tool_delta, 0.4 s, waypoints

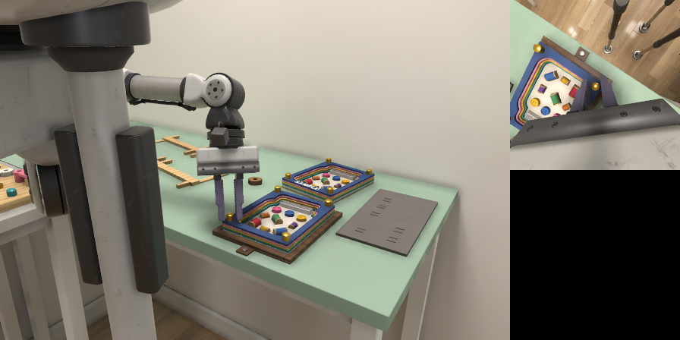R -42 328 654, 7 92 -39, -98 0 -18, 21. Base. Camera 371, 0 35 94, 100 -1 0

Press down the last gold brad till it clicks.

R505501489500500500500 B500500500
